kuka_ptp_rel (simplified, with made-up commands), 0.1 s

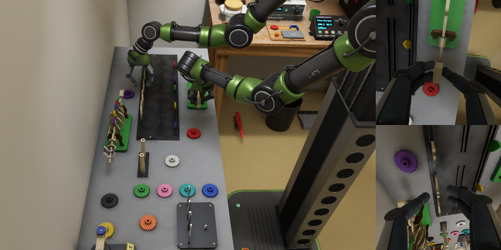R joints 15 26 60 22 -56 161, 655 -310 968, -9 21 -97, -100 -2 9, 32, tips 0 -25 145, 12 24 146, -12 24 147. L joints -44 26 59 34 -103 41, 414 -205 964, 7 -23 -97, -100 0 -7, 10, tips 0 13 144, 12 -14 146, -12 -14 146. Torso joints 830. Base. Camera 551 884 1945, -6 -69 -72, -100 4 5

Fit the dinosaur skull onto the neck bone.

R: PTP_REL {A1 0.02, A2 -0.05, A3 0.11, A4 0.00, A5 -0.05, A6 0.00}
R: GRIP(31.6)
L: PTP_REL {A1 0.06, A2 -0.09, A3 0.09, A4 0.00, A5 0.05, A6 -0.15}
L: GRIP(0.0)
